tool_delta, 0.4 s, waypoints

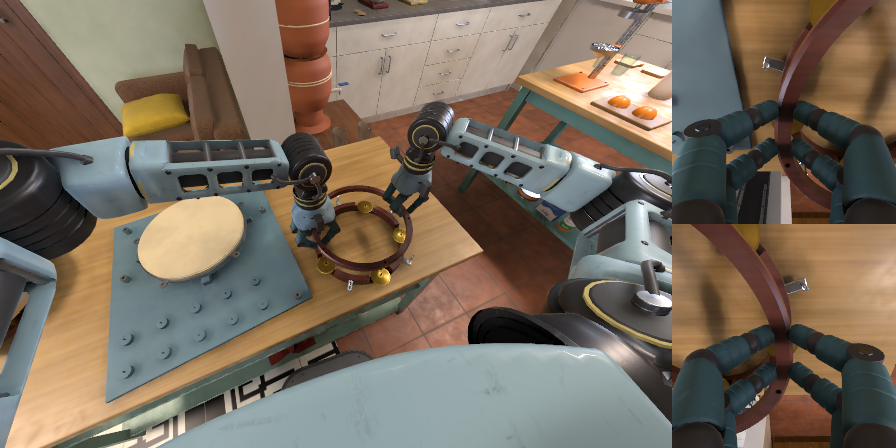R 172 448 374, 1 100 0, 92 -1 39, 7, tips 18 -12 128, 19 11 128, -19 11 128, -19 -13 128. L -46 449 281, 1 100 0, 92 -1 40, 7, tips 18 12 128, 19 -11 128, -19 -11 128, -19 12 129. Base. Head -18 54. Camera 549, 0 82 58, 100 0 0

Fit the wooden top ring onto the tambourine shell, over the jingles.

R499504502501500499493t500515493i500475485m500475485r500526486 L499505500501500500493t500486494i500525485m500526485r500473484
